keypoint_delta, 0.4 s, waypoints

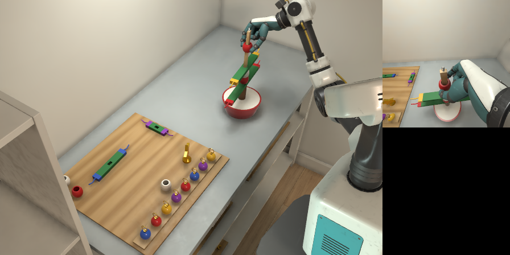R 198 774 1197, -49 79 -37, -61 0 80, 19, tips 14 23 124, 15 69 126, 7 45 63, -10 43 56, -22 42 51. Base. Camera 1074, 0 70 71, 100 0 0

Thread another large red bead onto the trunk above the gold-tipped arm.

R500560500491499512509499488t501509498i502491498m500500501r500499500l501499501 B500500500
